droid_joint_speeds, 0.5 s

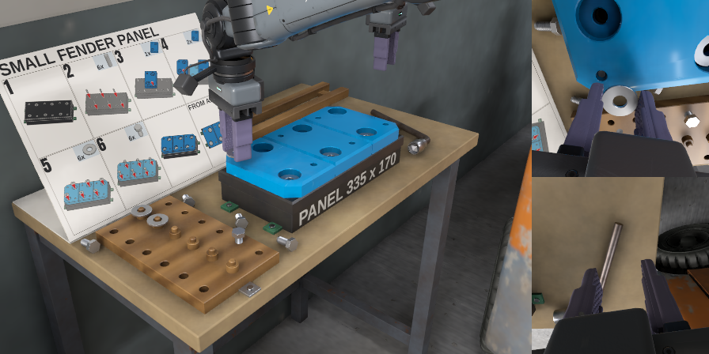R joints -12 26 -13 95 -60 -65 67, 289 -261 112, 0 0 -100, 17 -99 0, 40. L joints -25 5 -3 100 -10 -74 -94, 258 235 93, 0 0 -100, -95 32 0, 33. Torso joints 728. Base. Camera -362 831 511, 60 -64 -48, -74 -68 -1

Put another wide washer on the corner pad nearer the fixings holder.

[0.00, 0.00, 0.00, 0.00, 0.00, 0.00, 0.00, 0.58, 0.12, 0.00, -0.47, -0.10, 0.59, -0.02, 0.47, 0.67, -0.001, 0.000, 0.000, 0.000]
